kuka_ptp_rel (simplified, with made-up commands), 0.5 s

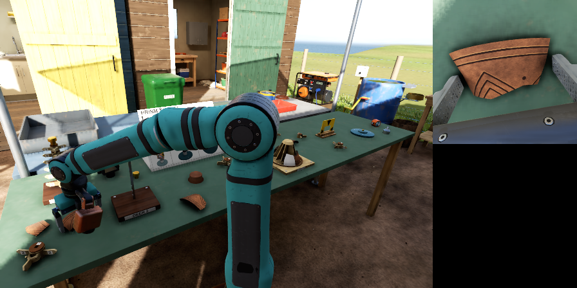R joints -27 -1 117 -4 57 -156, 582 250 16, 14 1 -99, 8 -100 0, 110. Base. Camera -176 396 599, 62 -66 -41, -72 -69 3

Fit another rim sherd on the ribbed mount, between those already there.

GRIP(86.6)
